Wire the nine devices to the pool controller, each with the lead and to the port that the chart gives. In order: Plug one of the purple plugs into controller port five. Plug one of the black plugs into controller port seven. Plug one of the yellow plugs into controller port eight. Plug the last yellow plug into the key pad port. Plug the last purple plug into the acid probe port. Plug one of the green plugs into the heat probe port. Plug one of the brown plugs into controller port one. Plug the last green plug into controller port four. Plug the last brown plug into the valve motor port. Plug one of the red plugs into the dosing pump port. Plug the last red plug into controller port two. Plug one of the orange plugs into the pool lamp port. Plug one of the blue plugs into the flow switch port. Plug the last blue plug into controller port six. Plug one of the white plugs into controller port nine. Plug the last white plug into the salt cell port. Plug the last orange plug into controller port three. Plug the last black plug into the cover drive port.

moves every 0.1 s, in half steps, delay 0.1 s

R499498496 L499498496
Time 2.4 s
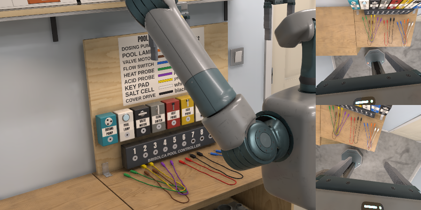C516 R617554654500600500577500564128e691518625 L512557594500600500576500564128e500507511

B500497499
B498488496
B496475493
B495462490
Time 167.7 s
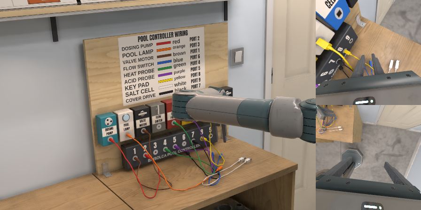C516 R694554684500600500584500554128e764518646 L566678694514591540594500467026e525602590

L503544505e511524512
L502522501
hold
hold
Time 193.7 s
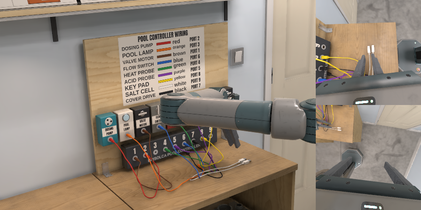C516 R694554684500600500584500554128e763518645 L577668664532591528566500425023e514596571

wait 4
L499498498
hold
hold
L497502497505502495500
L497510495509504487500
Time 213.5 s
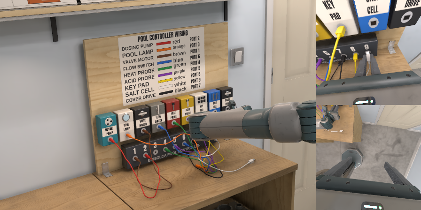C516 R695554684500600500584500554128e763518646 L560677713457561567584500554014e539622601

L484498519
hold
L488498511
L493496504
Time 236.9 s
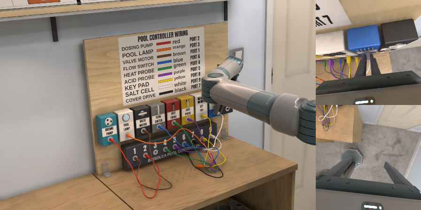C516 R694554684500600500584500554128e763519645 L565648719477591535584500554018e551591615

L503470470502498501500
L492460446502496499500
L480462424500494500500e445476454
L466476410499492498500
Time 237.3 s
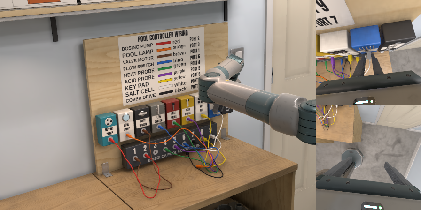C516 R695554684500600500584500554128e763519645 L564644715476590536584500555023e545589611

L458490403498492499503
L454498402498490499500
L452502403498490499500
L452502403498490501500
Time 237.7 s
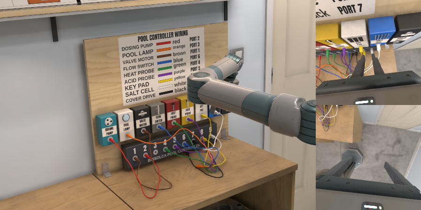C516 R694554684500600500584500554128e763519645 L559642702475590535581500558026e537587603

L452502401498490501500e438502427
L452500401498490499500e442498426
L452500403499490498500e446498427
L452502403498490499500e447502423
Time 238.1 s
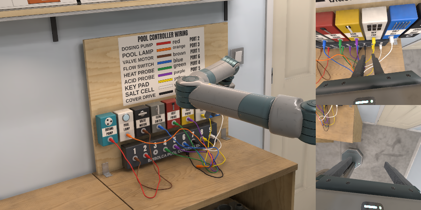C516 R694554684500600500584500554128e763519645 L551643685473590534578500563026e524587588

L453502405498490499500e451502424
L458502416498492499500
L465500430
L478500454498496501500
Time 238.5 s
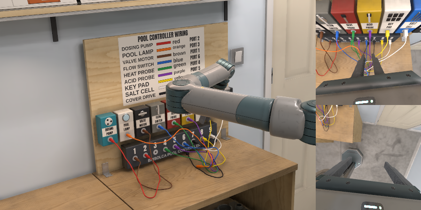C516 R694554684500600500584500554128e763519645 L543643671472590532574500567026e517588577

hold
hold
hold
hold
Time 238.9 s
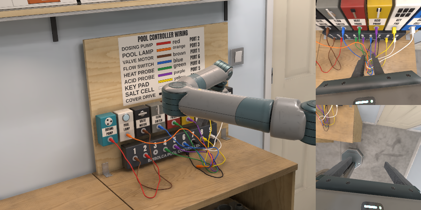C516 R694554684500600500584500554128e763519645 L542643667471591531574500567026e516588574

hold
L497510497502500499496
L495524497502502499500
L491542498
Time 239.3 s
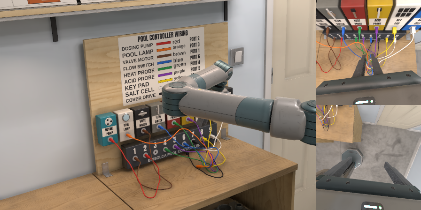C516 R694554684500600500584500554128e763519645 L541644667471591531574500568022e516588574

L489554499500504500500
L488562501500504500500
L486564504500504500500
L486558508
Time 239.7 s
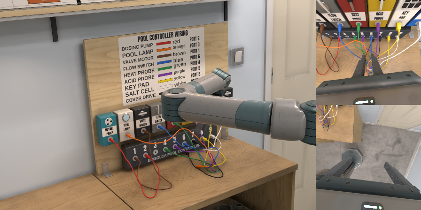C516 R694554684500600500584500554128e763519645 L539654668472591532575500566022e515594573

L486552510e501526502
L488540509
L492532508
hold
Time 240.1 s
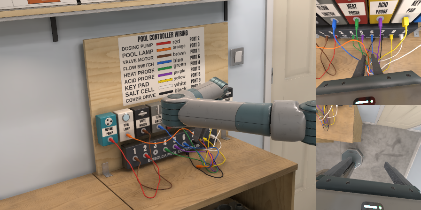C516 R694554684500600500584500554128e763519645 L537661669472591532575500566022e515598573

L499508502
hold
hold
L499498498500502500478
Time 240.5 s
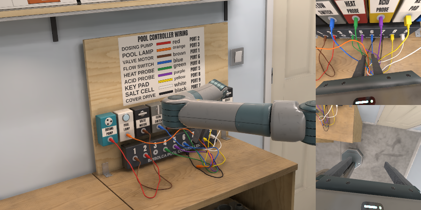C516 R694554684500600500584500554128e763519645 L537663670472591532575500566022e515598574

hold
hold
hold
hold
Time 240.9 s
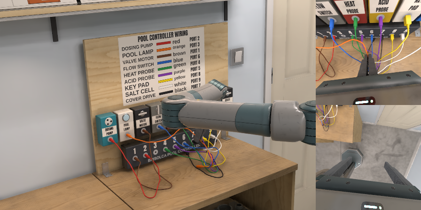C516 R694554684500600500584500554128e763519645 L537663670473591532576500565003e515598573

hold
L500486492500498500500
L500472484
L502452475500496500500
L502438467
L498428461500496500500
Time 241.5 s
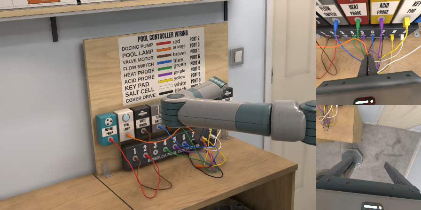C516 R694554684500600500584500554128e763519645 L537658668472591532575500566003e514597572

L495428456500494500500
L485430450500490500500e487462466
L475438442500488500500e485466458
L463446435500486500500e483468449
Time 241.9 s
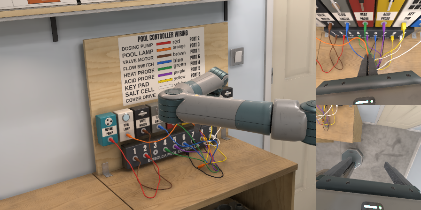C516 R694554684500600500584500554128e763519645 L536647661471590531573500569003e513592568

L455454431499484498500
L448456429499482498500
L446460427498482501500
L444464428498482501500
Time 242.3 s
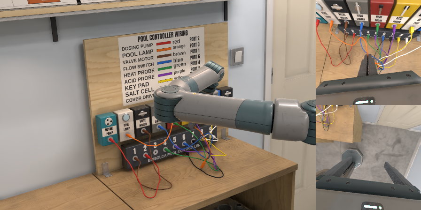C516 R694554684500600500584500554128e763519645 L528639649469591528566499575003e509587556

L446468427498482501500
L444474428500480500500
L444480428500480500500
L443488430500480500500e490496437
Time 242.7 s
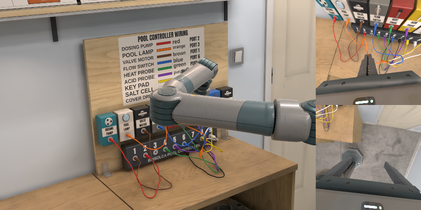C516 R694554684500600500584500554128e763519645 L519635638466591525558499582003e506586545

L443494430498480501500
L443498432498480501500
L444502434498480501500
L444504434498480501500
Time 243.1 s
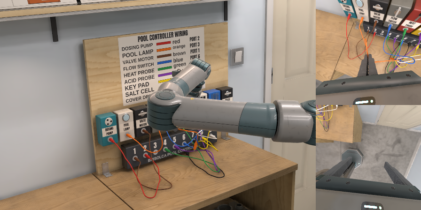C516 R694554684500600500584500554128e763519645 L511635629464591521550500587003e505585537

L444506436498480501500
L450504443501484502500
L459502453501486502500
L473500468
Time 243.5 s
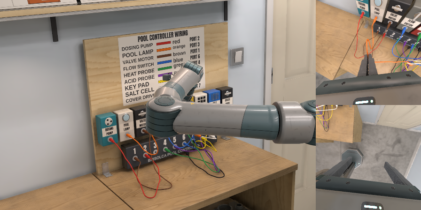C516 R694554684500600500584500554128e763519645 L503636620462591517541500591003e505587528

hold
hold
hold
hold
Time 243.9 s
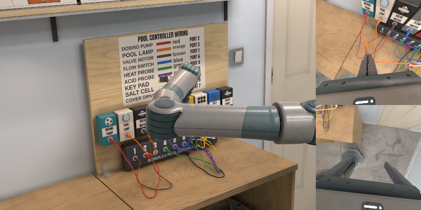C516 R694554684500600500584500553128e763519645 L501636618461591517538499592003e505588525

hold
hold
hold
hold
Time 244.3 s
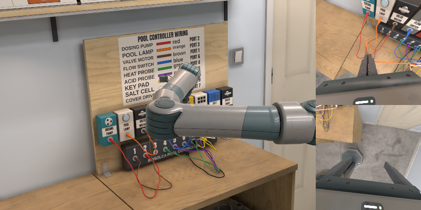C516 R694554684500600500584500554128e763519645 L500636617461591517538499593003e505588525

hold
hold
L509494504
L522490513
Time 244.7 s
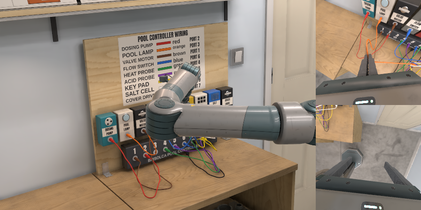C516 R694554684500600500584500554128e763519645 L500636617461591516538500593003e505588525

L538484527e502486547
L552480540e503482561
L560478548e505478569
L564478547e508478572
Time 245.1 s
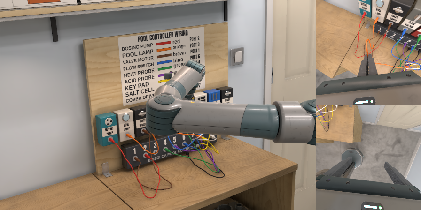C516 R694554684500600500584500554128e763519646 L506634621461590516538500593003e505586530

L557480543
L546482534
L528488522
hold
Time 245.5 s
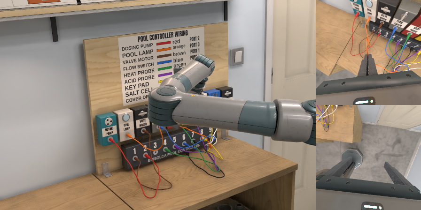C516 R694554684500600500584500554128e763519645 L515631629460590516538500593003e506583542

hold
hold
L501498498
hold
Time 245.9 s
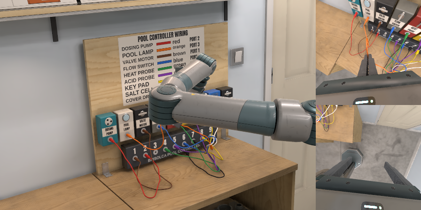C516 R694554684500600500584500554128e763519645 L515631629461591516538500593003e506583542

hold
hold
L503498497
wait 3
L510496508500498500500
L521492517500494500500
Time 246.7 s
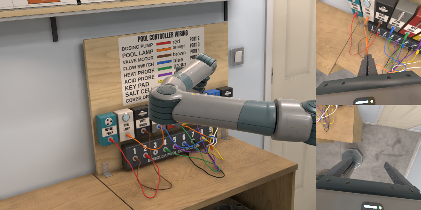C516 R694554684500600500584500554128e763519645 L516631629461591516538500593003e506583543

L535488532500490500500
L546484542500488500500e521470571
L552484549500486500500e526458578
L555482552500484500500e531450579
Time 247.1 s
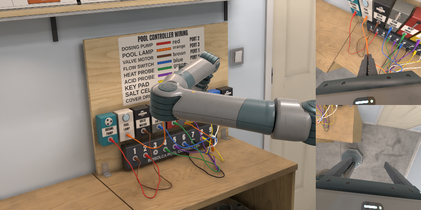C516 R694554684500600500584500554128e763519645 L520630633460591514534500594003e508581549

L555482552502484499500e537444579
L554482550502486499500e538450575
L546484544502488499500e534464566
L538486536500490500500e529476556
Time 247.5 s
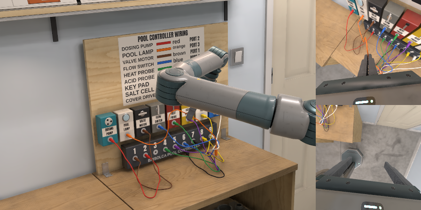C516 R694554684500600500584500554128e763519645 L529627643459591511525500597003e514571564

L524490521
L513494509
hold
hold
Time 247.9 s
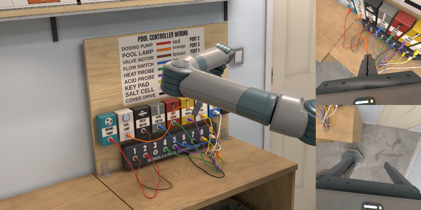C516 R694554684500600500584500554128e763519645 L533626647459591509522500598003e517569568

hold
hold
L501496512
L501494527
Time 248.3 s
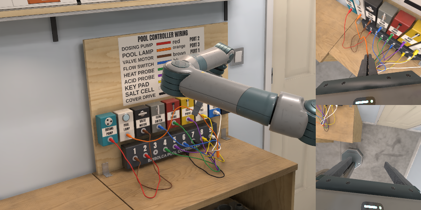C516 R694554684500600500584500554128e763519645 L533626647459591509522500598003e517569568

L502492549
L502490564
L500486572
L499478575
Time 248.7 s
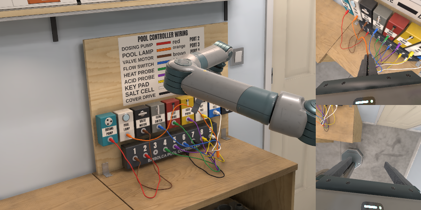C516 R694554684500600500584500554128e763519645 L533625655459591508522501598003e519569574

L495464567
L492452556
L490448540
L492452525
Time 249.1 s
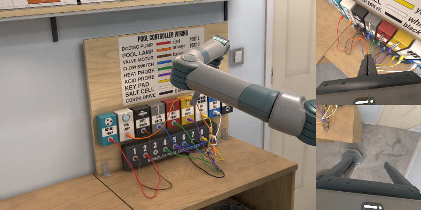C516 R694554684500600500584500554128e763519645 L532619666459591508522501598003e524567582

L493466512
L497482503502500499500
hold
hold
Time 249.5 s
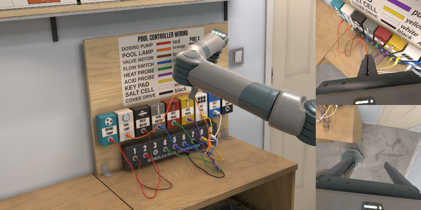C516 R694554684500600500584500554128e763519645 L531614668459591509521500598003e527565584

hold
hold
hold
hold
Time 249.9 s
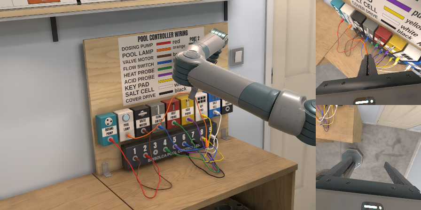C516 R694554684500600500584500554128e763519645 L531614668459591509521500598003e526565584

hold
hold
L494490485e498490492
L486484471e490484476
L476472448e484466453
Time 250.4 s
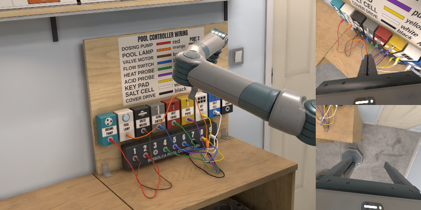C516 R694554684500600500584500554128e763519645 L531614667459591509521500598003e526564582

L468468434e478462438
L458472424
L448484427
L439506439
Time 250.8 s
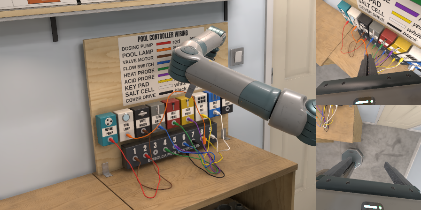C516 R694554684500600500584500554128e763519645 L526610658459591510522499598003e521559571

L430528452
L427542465
L428550469
L435558471501498502500e474536463
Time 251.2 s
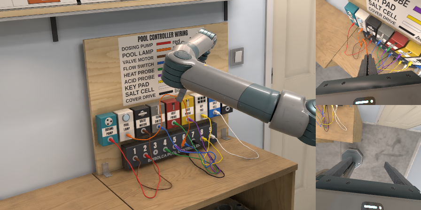C516 R694554684500600500584500554128e763519645 L515614651459591509522500598003e516564563

L442564469e476536465
L460574467e477538467
L478576462e479538466
L498572451500498500500
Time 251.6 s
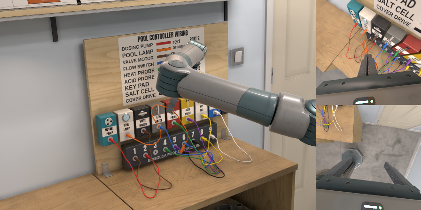C516 R694554684500600500584500554128e763519645 L507624646459591509521500598003e512569557

L511564437500494500500
L520550427500492500500
L526544419500490500500
L528540416499490498500
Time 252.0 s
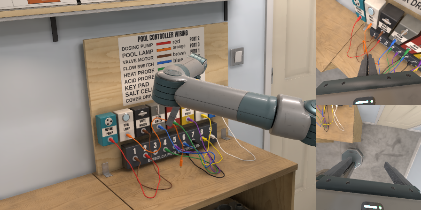C516 R694554684500600500584500554128e763519645 L508635637458590508518499598003e509574549

L528542416499490498500
L525546419499490498500
L522554424498490499500e489522459
L517562430498490499500
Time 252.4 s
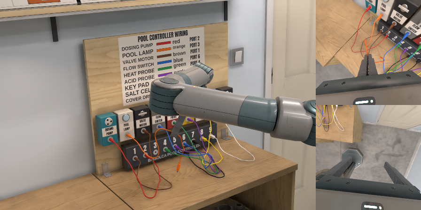C516 R694554684500600500584500554128e763519645 L512642624458590506513499599003e507578541

L514568434498490501500
L513572437500490500500
L512574441500490500500
L510576444499490498500
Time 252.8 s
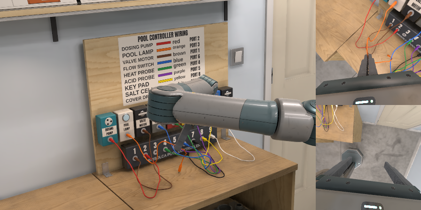C516 R694554684500600500584500554128e763519645 L514651615457590503508500600003e506582537

L508580450499488498500
L505584457500486500500e494538485
L503584464500486500500e496534493
L503576470500488500500
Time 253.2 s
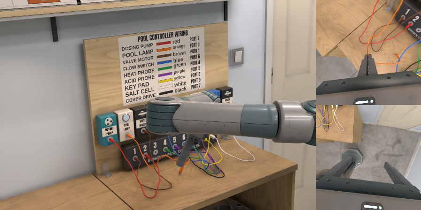C516 R694554684500600500584500554128e763519646 L515666606458591500501500600003e505590532

L500562477500490500500
L500538485
L502518491
hold
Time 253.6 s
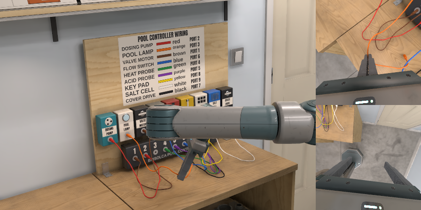C516 R694554684500600500584500554128e763519646 L515675603458591498496500600003e504593532

L501500498
hold
hold
L500484508
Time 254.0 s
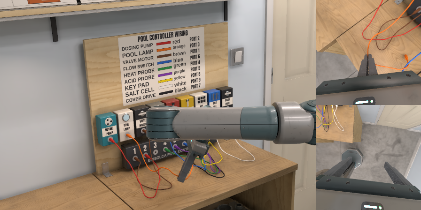C516 R694554684500600500584500554128e763519646 L515676603458591498495500600003e504594532

L501466520
L503442534
L503426545
L503416553
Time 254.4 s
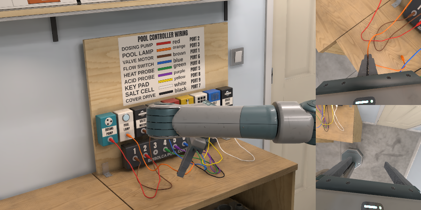C516 R694554684500600500584500554128e763519646 L515671606458591498495500600003e505592534

L502412557e508454546
L502412555e510454547
L502410555e512452546
L504410555e514452548
